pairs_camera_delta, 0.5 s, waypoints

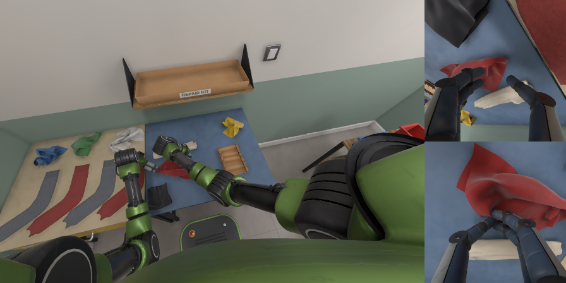R -168 115 913, -2 53 85, -92 32 -22, 0, tips 0 -7 144, 12 3 146, -12 2 145. L -336 139 860, 33 42 84, -80 -35 49, 38, tips 0 28 145, 12 -26 147, -12 -27 147. Base. Camera 1669, 0 -52 -85

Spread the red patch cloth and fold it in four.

R: position x=+26 y=-14 z=-8 rotation rx=+0.4 ry=-2.2 rz=-4.9 thumb thumb_x=+0 thumb_y=+25 thumb_z=-15 index index_x=+0 index_y=-21 index_z=-12 middle middle_x=+0 middle_y=-18 middle_z=-11 | L: position x=+0 y=+0 z=+0 grip=+1 thumb thumb_x=+0 thumb_y=+1 thumb_z=+0 index index_x=+0 index_y=+0 index_z=+0 middle middle_x=+0 middle_y=+0 middle_z=+0
